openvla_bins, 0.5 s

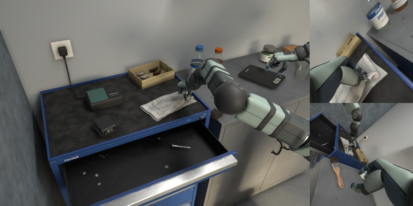R 504 -132 1051, -31 70 64, -92 -39 -1, 18, tips 13 18 104, 13 61 106, 5 37 63, -8 34 55. L 139 -26 1108, -1 77 63, 51 55 -66, 0, tips 12 -31 105, 14 -43 106, 6 -38 52, -8 -36 47. Camera 806, 0 -79 -61

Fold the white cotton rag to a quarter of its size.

128 128 128 128 128 128 57 128 128 128 128 128 128 128 128 128 128 128 128 130 130 125 128 128 128 2 128 128 128 128 128 128 128 128 128 128 128 128
